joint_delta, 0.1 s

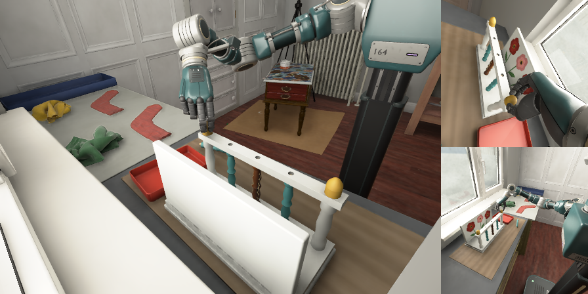R joints 55 50 -35 85 82 -80 -28, 603 -258 212, 0 0 -100, 66 75 0, 18, tips 17 31 124, 23 64 124, 5 63 125, -10 41 57, -22 41 52. Torso joints 713. Base. Camera 952 134 484, -59 -59 -55, -68 73 -5

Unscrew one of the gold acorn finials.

R569437483340599366178485t498517494i499493498m500493497r500500500l500501500 B500500500
